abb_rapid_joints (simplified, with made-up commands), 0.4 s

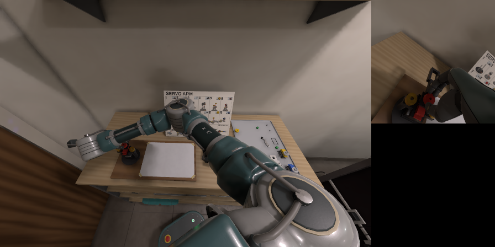R joints 74 5 -97 85 37 -99 116, 560 82 151, 7 -4 -100, 83 -55 8, 18, tips 14 30 124, 23 63 125, 6 63 125, -10 43 56, -22 42 51. Torso joints 787. Base. Head -29 50. Camera 120 -40 704, 56 -31 -77, -49 -87 0
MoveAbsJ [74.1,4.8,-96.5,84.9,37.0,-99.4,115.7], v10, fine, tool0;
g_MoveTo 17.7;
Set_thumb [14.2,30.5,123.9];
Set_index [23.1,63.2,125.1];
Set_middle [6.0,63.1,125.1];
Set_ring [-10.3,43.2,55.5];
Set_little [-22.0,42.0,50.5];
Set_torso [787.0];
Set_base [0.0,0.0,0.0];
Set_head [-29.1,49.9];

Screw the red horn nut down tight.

MoveAbsJ [71.6,-7.4,-91.0,61.7,44.8,-113.8,135.3], v300, fine, tool0;
g_MoveTo 2.9;
Set_thumb [18.2,43.7,120.0];
Set_index [22.0,56.7,123.1];
Set_middle [6.0,57.8,123.0];
Set_ring [-10.1,42.6,55.6];
Set_little [-21.6,42.0,50.4];
Set_torso [787.9];
Set_base [0.1,0.0,0.0];
Set_head [-29.0,50.0];
